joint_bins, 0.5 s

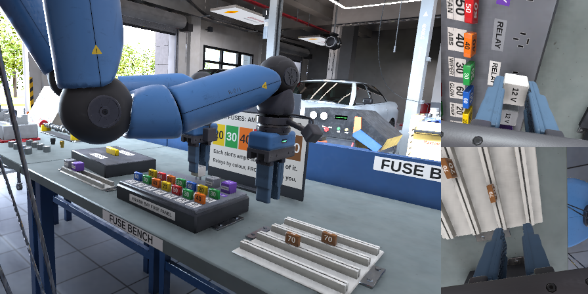R joints 17 -1 109 0 -108 -109, 407 -315 979, 0 0 -100, -100 -3 0, 24. L joints -28 21 75 0 -97 -60, 510 -12 957, 0 0 -100, 100 3 0, 29. Torso joints 840. Base. Camera -115 -655 1176, 73 66 -18, 68 -73 5

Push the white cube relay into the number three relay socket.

128 128 128 128 128 128 65 128 128 124 128 132 128 0 128 128 128 128
